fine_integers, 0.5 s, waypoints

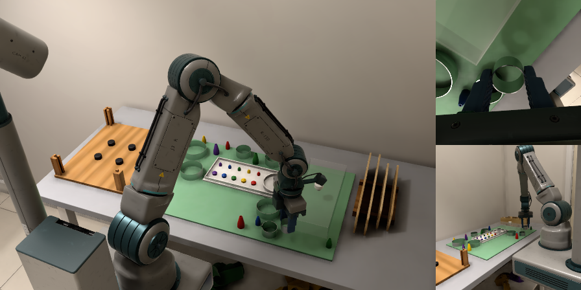R 389 -260 70, 0 0 -100, -73 -69 0, 37. Base. Camera -516 -505 1026, 72 36 -59, 42 -90 -4
38857,-25970,6999,-28818,12391,4,3672,0,0,0

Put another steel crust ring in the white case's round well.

47364,-21823,12086,-28621,12845,76,2686,-9,1,-5
